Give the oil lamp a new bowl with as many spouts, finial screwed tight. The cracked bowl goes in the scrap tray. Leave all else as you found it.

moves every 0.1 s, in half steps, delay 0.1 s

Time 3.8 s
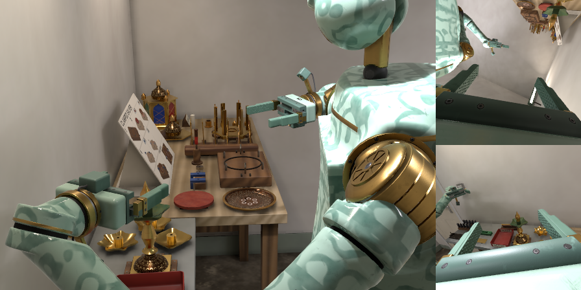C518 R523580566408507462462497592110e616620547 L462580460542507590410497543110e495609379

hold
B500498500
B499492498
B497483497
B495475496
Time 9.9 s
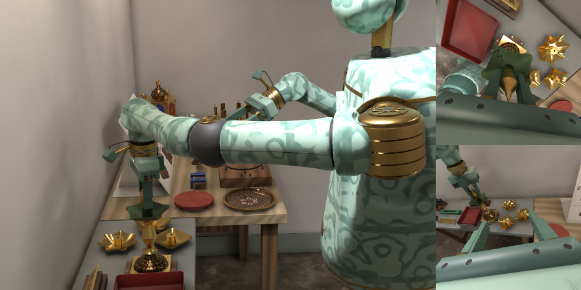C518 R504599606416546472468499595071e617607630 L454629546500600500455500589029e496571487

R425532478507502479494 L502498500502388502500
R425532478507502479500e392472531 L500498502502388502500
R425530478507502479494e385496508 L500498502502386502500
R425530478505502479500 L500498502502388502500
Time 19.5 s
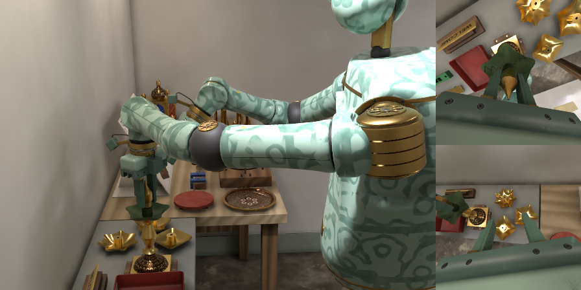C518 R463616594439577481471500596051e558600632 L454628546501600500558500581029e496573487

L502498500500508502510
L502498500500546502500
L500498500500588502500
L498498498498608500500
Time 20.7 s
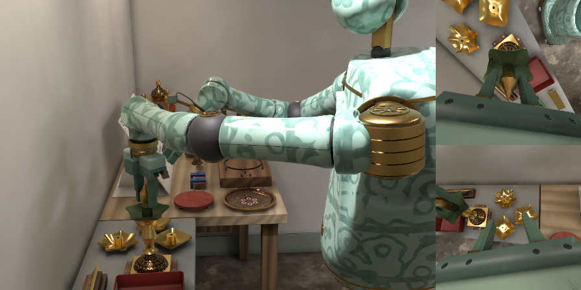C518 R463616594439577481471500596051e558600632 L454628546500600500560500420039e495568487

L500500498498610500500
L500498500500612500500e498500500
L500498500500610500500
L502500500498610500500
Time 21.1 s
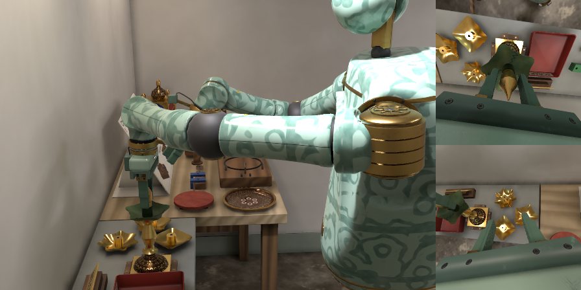C518 R463616594439577481471500596051e558600632 L454628546500600500482500402039e495567487

L502498500498612500500
L502498500500612498500
L500498498500610498500
L498500498500610500500
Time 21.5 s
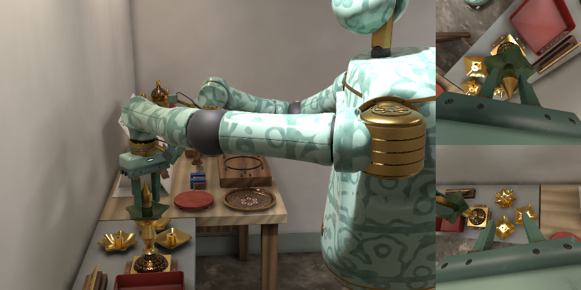C518 R463616594439577481471500596051e558600632 L454628546500600500416500446039e495566487

L500500500500610500500
L502498500498610500500
L502498500498612500500
L500498498500610500500
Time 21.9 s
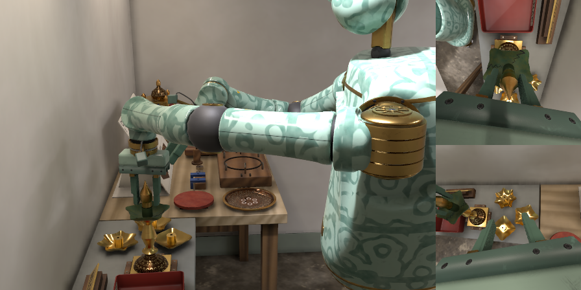C518 R463616594439577481471500596051e558600632 L454628546500600500403500525039e495564487

L500498498500612500500
L500500498498610500500
L502500500498610498500
L502498500498610498500
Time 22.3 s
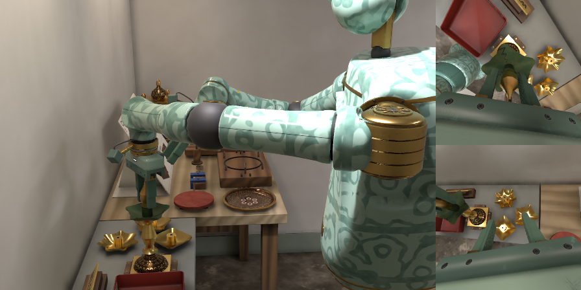C518 R463616593439577481471500596051e558600632 L454628546500600500453500588039e495563487

L502498500500604500500
L500498500500572500500
L500500498500528500461
L502500500500468500500
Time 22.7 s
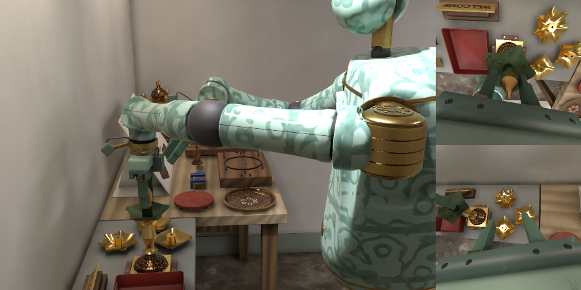C518 R463616593439577481471500596051e558600632 L454628546500600500513500599038e496562488

L500498498500416500500
L500498498500392500500e500512500
L500498498500386500500
L500498498502388500500
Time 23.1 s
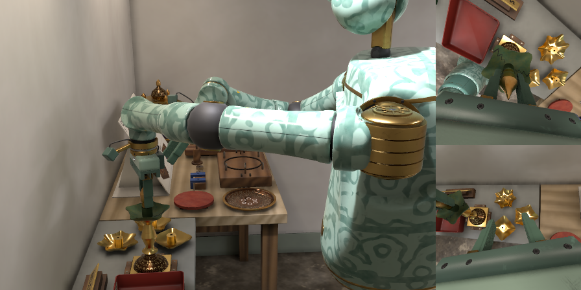C518 R463616594439577481471500596051e558600632 L454628546500600500455500589029e496563488

L502498498502388502500
L502498498502388502500
L502498498502388502500
L502498498502388502500
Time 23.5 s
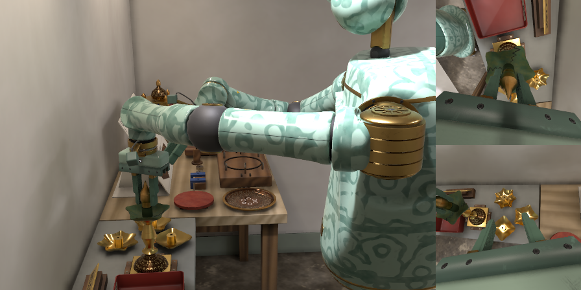C518 R463616594439577481471500596051e558600632 L454628546501600500404501527029e496564488

L502498498502388502500
L500498498502388502500
L502498498502388502500
L502498498500388502500
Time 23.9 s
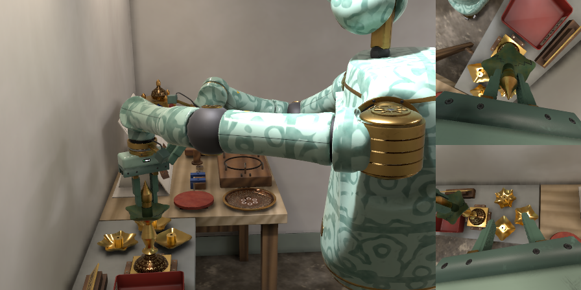C518 R463616594439577481471500596051e558600632 L454628546501600500415501447029e496565488

L502498498500386502500
L502498498500388502500
L502498498500388502500
L502498498500388502500e501512496
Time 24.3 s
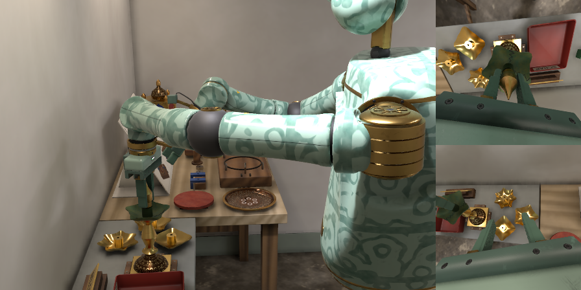C518 R463616594439577481471500596051e558600632 L454628546501600500482501402029e496566487

L504498499500386502500
L504498499500388502500
L504498501500388502500
L504498501500388502500
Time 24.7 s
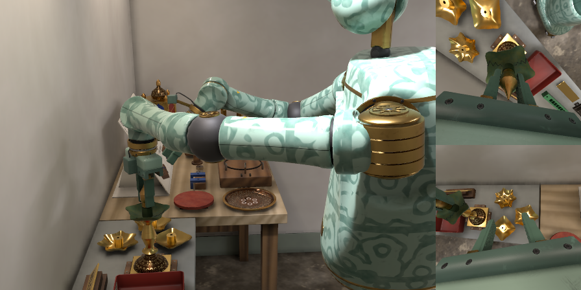C518 R463616594439577481471500596051e558600632 L454628546500600500561500421029e496568487

L504498501500386502500
L502498500502388502500
L502498500502388502500
L502498500502388502500
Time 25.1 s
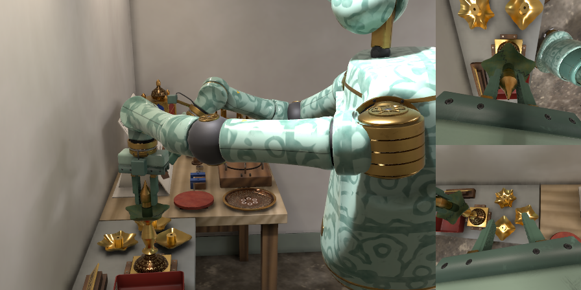C518 R463616594439577481471500596051e558600632 L454628546501600500600499492029e496570487

L502496500502388502500
L502496502502388502500
L502496502502396502500
L502496500500432502500
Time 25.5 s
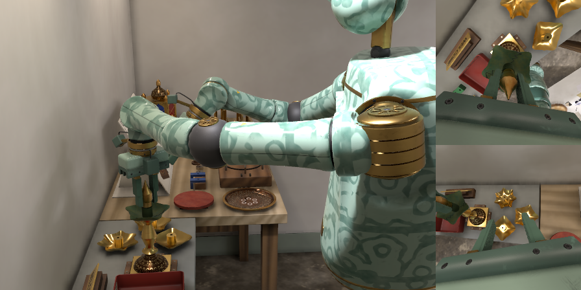C518 R463616593439577481471500596051e558600632 L454628546501600500574499568029e496571487

hold
hold
L502496500500500502500
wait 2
L502496500500546502510
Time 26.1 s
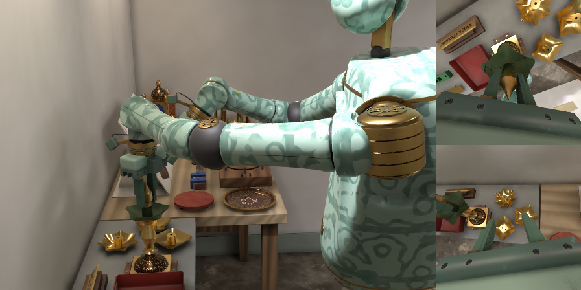C518 R463616594439577481471500596051e558600632 L454628546501600500558499581029e496572487

L502498500500592502500
L502498500500610502500e498498498
L500498500500612502500
L498500498498610500500
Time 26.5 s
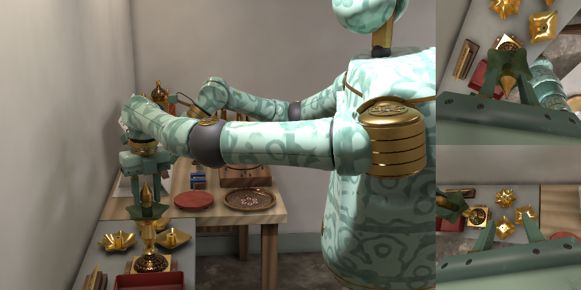C518 R463616594439577481471500596051e558600632 L454628546500600500595500530039e496571487

L498498498498610500500
L502498500500610500500
L502500500500612500500
L500500498498610500500
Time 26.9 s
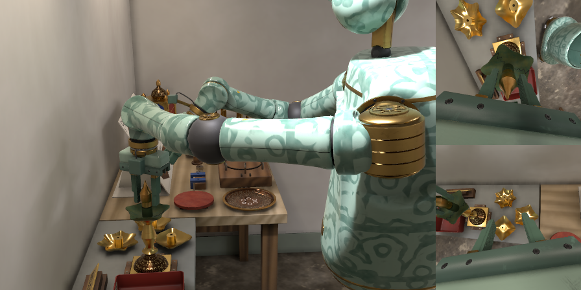C518 R463616594439577481471500596051e558600632 L454628546500600500587500451039e496569487

L500498500498610500500
L502498500500612500500
L502498500500612500500
L500498498500610500500
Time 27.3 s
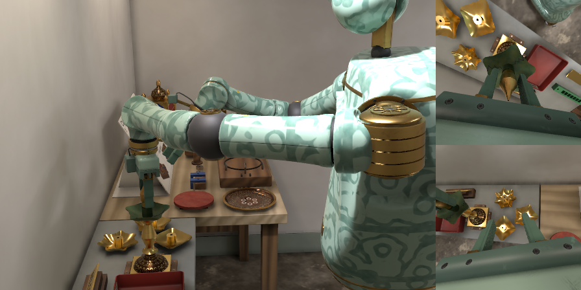C518 R463616594439577481471500596051e558600632 L454628546500600500523500403039e495567487

L500498498498610500500
L500500498498610500500
L500500500498610500500
L500498500500610498500
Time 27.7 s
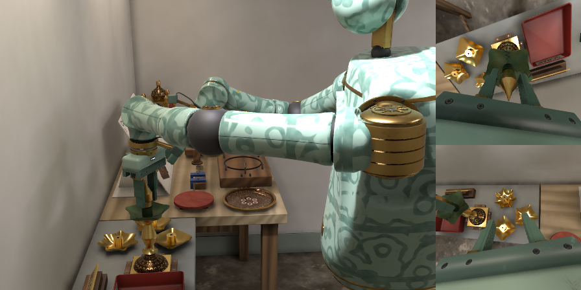C518 R463616594439577481471500596051e558600632 L454628546500600500444500417039e495565487

L502498500500610498500
L502500498500610500500e496502497
L500500500500612500500
L500498500498612500500
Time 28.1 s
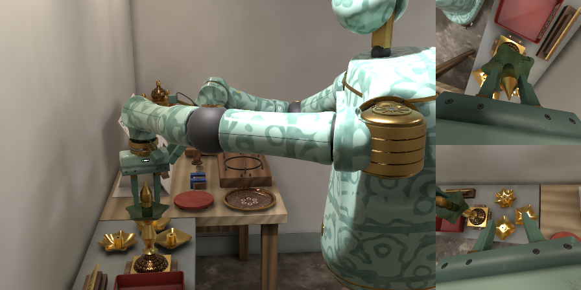C518 R463616594439577481471500596051e558600632 L454628546500600500401500484039e495565487

L500498500498610500500
L502498498500610500500
L502498498500610498500
L500498498498610500500
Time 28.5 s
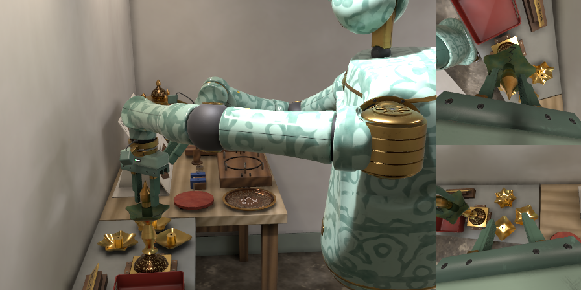C518 R463616594439577481471500596051e558600632 L454628546500600500421500561039e495563487

L500500500498612500500
L502500500500612498500
L502498500500604500500
L500498500500572500500
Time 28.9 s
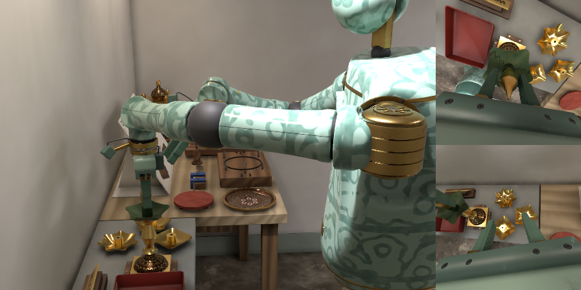C518 R463616594439577481471500596051e558600632 L454628546500600500491500600039e496562487

L500498500498530500461
L502500500500468500500
L502500498500416500500
L502500498500392500500
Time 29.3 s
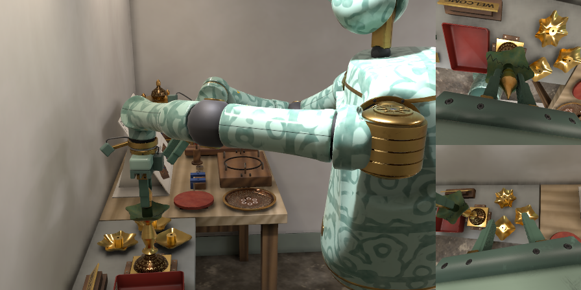C518 R463616594439577481471500596051e558600632 L454628546500600500495500600029e496562488

L502500498502384500500
L502500498502386500500
L502498500502386502500e497512495
L502498500502388502500
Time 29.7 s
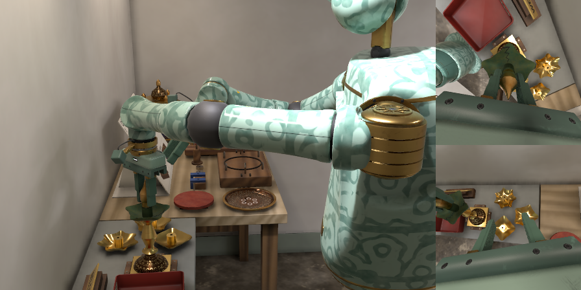C518 R463616594439577481471500596051e558600632 L454628546500600500423501563029e496563488

L502498500502388502500
L502498500502388502500
L502498500502388502500
L502498500502386502500
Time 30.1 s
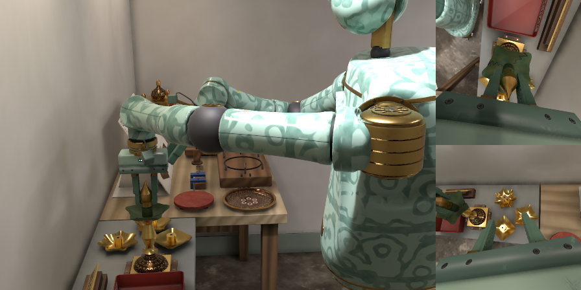C518 R463616594439577481471500596051e558600632 L454628546501600500401501486029e496565488

L502498500502386502500
L502498500500386502500
L502498498500386502500
L502498498500388502500
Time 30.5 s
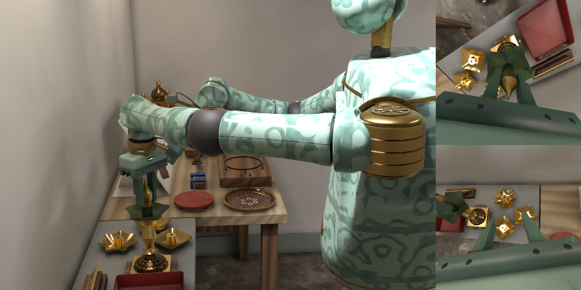C518 R463616593439577481471500596051e558600632 L454628546501600500444501417029e496565487

L502498500500386502500
L502498500500386502500
L502498500500386502500
L502498500500390502500
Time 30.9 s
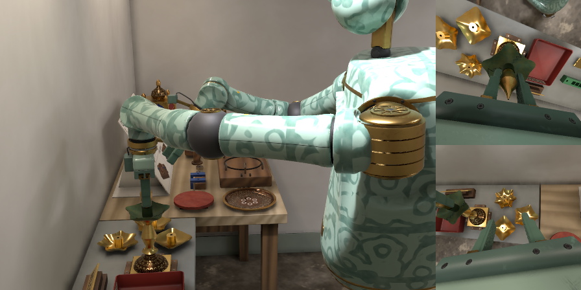C518 R463616593439577481471500596051e558600632 L454628546501600500524500403029e495567487

L502498500500388502500
L502498500500388502500e502514500
L502498500500388502500
L502498500502388502500
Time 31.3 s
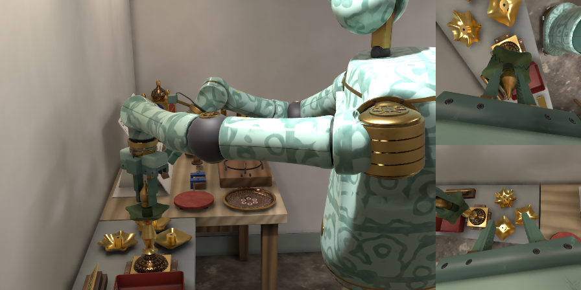C518 R463616594439577481471500596051e558600632 L454628546500600500588500452029e496568487

L502498500502386502500
L502498500502388502500
L502498500502388502500
L502498500502388502500
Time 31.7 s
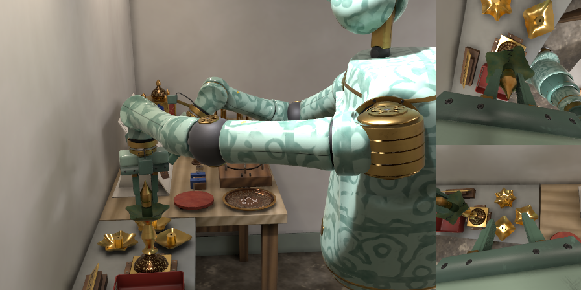C518 R463616594439577481471500596051e558600632 L454628546501600500594499533029e496570487

L502498500502396502500
L502498500500436502500
L502498500500476502500
hold
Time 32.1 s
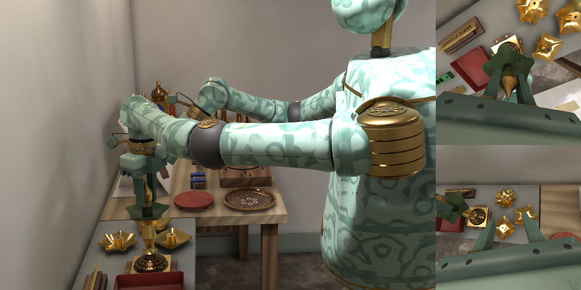C518 R463616594439577481471500596051e558600632 L454628546501600500559500581029e496572487

hold
L502498500500546502510
L502498500500592502500
L502498500500610502500
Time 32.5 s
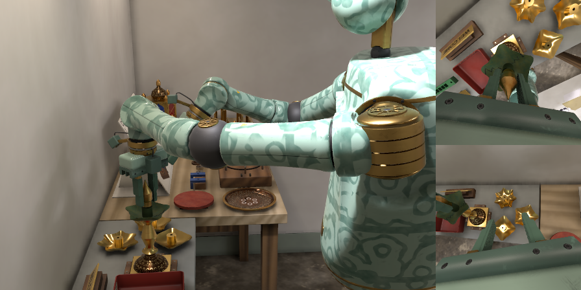C518 R463616594439577481471500596051e558600632 L454628546500600500575499567039e496572487

L500498498498610500500
L498498498498612500500
L500498500498610500500
L500498500500610500500
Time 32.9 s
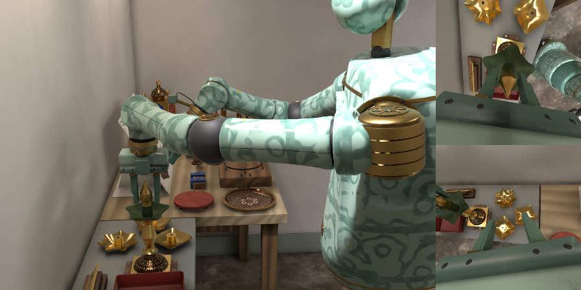C518 R463616594439577481471500596051e558600632 L454628546500600500600500491039e496569487

L502498498500610500500
L500500498500610500500
L500500500500610500500
L502498500498610500500e502500502
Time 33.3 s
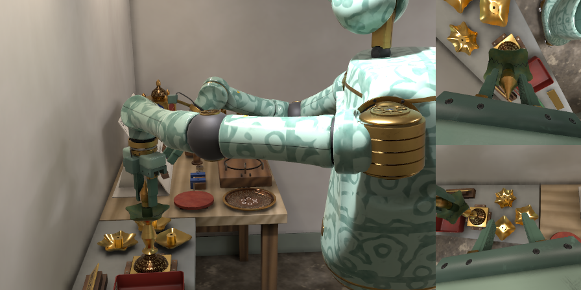C518 R463616593439577481471500596051e558600632 L454628546500600500561500421039e495567487

L502498500498610500500
L500500498500610500500
L500498498500610500500
L500498498500610500500
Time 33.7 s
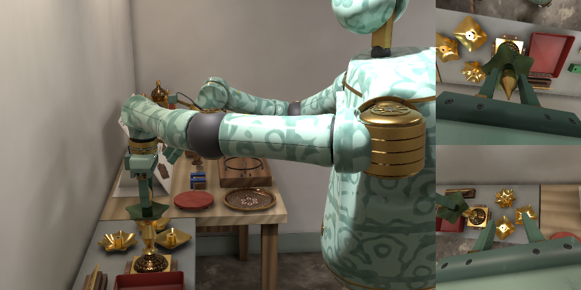C518 R463616594439577481471500596051e558600632 L454628546500600500484500401039e495567487

L502500500498610500500
L500500500498610500500
L500498500500604500500
L500498500500572498500
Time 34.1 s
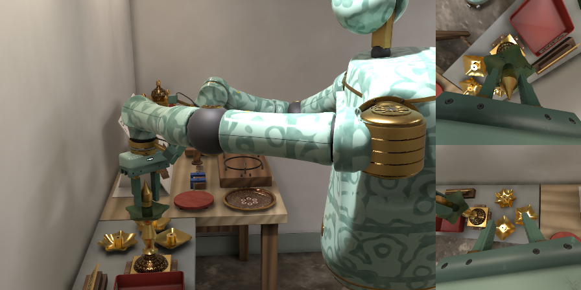C518 R463616594439577481471500596051e558600632 L454628546500600500417499444039e495565487

L500498498500530500461
L502498500500468500500
L502498500500416500500
L502498500502392500500
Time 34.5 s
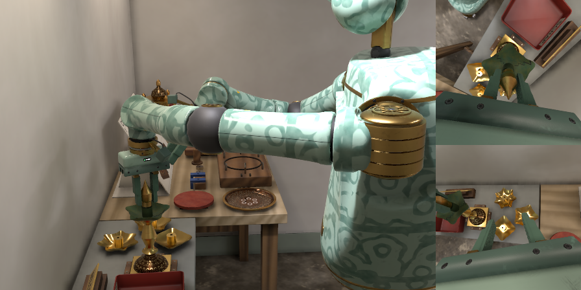C518 R463616594439577481471500596051e558600632 L454627546500600500415500447029e495564487

L502498500502386500500
L502498500500386502500
L502498500502388502500
L502498500502388502500
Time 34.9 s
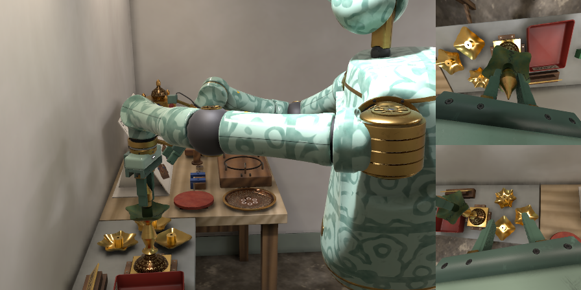C518 R463616594439577481471500596051e558600632 L454627546500600500483500402029e496565487

L502498500500388502500e502514498
L502498500502388500500
L502498500502388502500
L502498500502388502500
